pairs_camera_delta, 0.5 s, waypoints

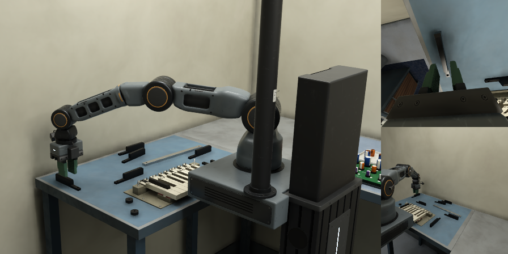R -414 147 1771, -2 95 30, 67 -21 71, 26. Base. Camera 735, 2 -95 -30

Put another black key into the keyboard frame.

position x=+0 y=+24 z=+6 rotation rx=+0.0 ry=-0.1 rz=+0.0
